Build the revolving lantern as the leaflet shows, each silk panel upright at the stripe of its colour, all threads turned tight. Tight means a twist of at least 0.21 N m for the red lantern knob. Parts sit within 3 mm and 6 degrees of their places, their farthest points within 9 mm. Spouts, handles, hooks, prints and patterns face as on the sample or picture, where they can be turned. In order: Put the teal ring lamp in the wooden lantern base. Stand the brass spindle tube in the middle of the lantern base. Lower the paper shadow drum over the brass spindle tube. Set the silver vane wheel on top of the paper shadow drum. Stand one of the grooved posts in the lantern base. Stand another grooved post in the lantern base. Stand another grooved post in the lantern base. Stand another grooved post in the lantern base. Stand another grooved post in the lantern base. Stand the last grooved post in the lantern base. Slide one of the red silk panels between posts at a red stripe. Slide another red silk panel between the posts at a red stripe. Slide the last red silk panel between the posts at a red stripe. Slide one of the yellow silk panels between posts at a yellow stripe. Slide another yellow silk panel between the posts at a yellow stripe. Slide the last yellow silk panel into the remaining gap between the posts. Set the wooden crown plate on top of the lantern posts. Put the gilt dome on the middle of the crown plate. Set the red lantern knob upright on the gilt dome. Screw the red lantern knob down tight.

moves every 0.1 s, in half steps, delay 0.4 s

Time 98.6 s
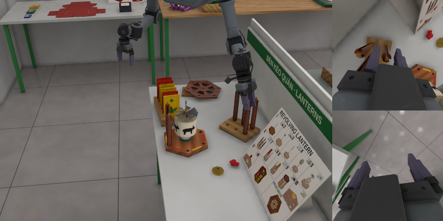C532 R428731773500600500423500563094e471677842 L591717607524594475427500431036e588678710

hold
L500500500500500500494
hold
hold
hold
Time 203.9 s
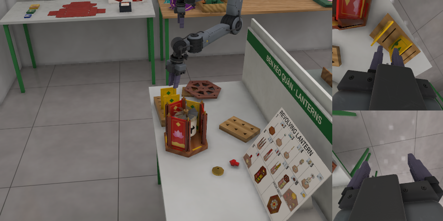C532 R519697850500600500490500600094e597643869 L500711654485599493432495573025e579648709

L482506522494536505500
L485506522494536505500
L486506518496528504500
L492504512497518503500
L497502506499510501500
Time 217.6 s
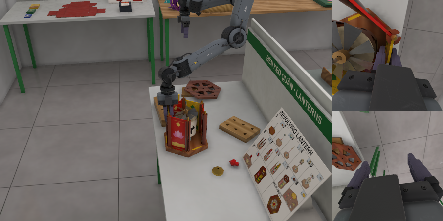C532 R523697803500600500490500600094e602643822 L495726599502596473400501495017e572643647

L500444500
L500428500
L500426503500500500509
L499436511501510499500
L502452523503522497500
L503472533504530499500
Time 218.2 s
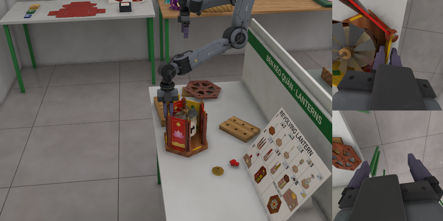C532 R523697803500600500490500600094e602643822 L494720599502596473400500495017e574643647

L504488540504534499500
L502496541504536499500
L502500541506536497500
L501502540504536499500
L501504540503536500500
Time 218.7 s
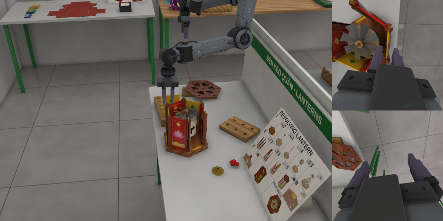C532 R523697803500600500490500600094e602643822 L495705602499597475400501506026e580645650

L502508541503536500500
L502512541503536500500
L502514541501536501500e515502508
L502514541501536501500e515502505
L502512538500536500500e515502511
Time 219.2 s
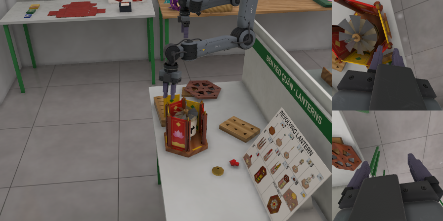C532 R523697803500600500490500600094e602643822 L495704615492598481410501543026e585647656

L501514543501538501500e515502511
L501514543500538503500e515502505
L502512538500536503500e518500502
L504512540500536503500e516500499
L502512541498536504500e517498495
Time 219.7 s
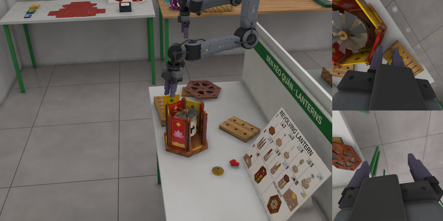C532 R523697803500600500490500600094e602643822 L496708626485598486430500571026e589648659

L502514541498536504500
L501512540498534504500
L501508528497526503500
L502506520499518501500
L499504511501510501500
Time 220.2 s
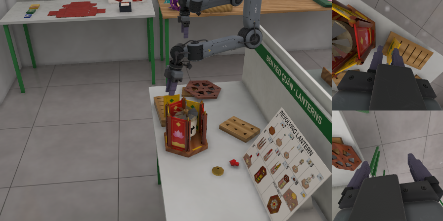C532 R523697803500600500490500600094e602643822 L497711638478597491460499592026e594648659

hold
L500500500500500500500
hold
hold
L500526494500500500495
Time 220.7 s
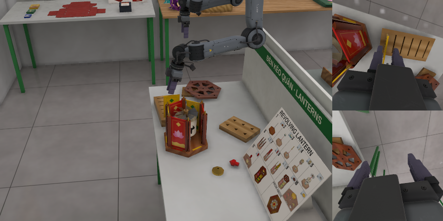C532 R523697803500600500490500600094e602643822 L497714645475597495481500598026e597648657

L500552494
L500562494
L500560497
L500548500
L501532501
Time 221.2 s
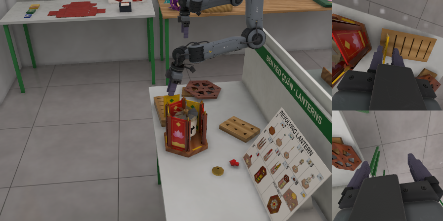C532 R523697803500600500490500600094e602643822 L497718644475597495481500598026e597647656

L500514500
hold
hold
hold
L500500500500500500494
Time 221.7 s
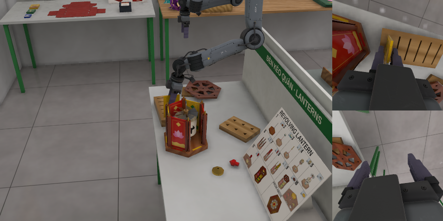C532 R523697803500600500490500600094e602643822 L497730644475597495481500598021e594646651

hold
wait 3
L500500500500500500495
hold
L500500500500500500497
hold
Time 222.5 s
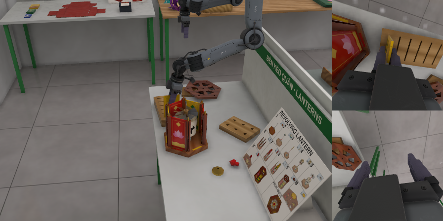C532 R523697803500600500490500600094e602643822 L497730644475597495481500598015e594646651

hold
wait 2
L500478500
L500456500
L500446500
L501444499
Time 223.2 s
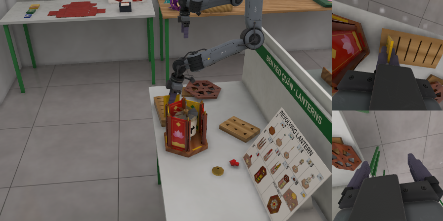C532 R523697803500600500490500600094e602643822 L497730644474597495481500598008e594646651

L499442499
L494442497500498500500
L478436485500494500500
L463428471500490500500
L452422462500486500500
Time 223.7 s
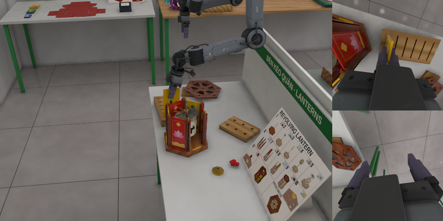C532 R523697803500600500490500600094e602643822 L497719644474597495481500598008e597647654

L450420457499486499500
L451418452499486499500
L456416448500484500500
L462418446500484500500
L467420440499486499500
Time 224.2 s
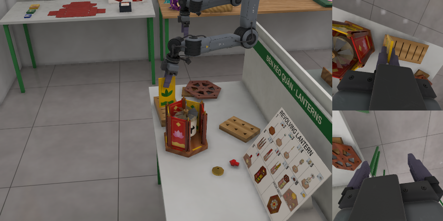C532 R523697803500600500490500600094e602643822 L490700639474596494474500597008e587649664

L478432428499484499500
L490448415500480500500
L507474404500478500500
L523494401500478500500
L542502403499478501500
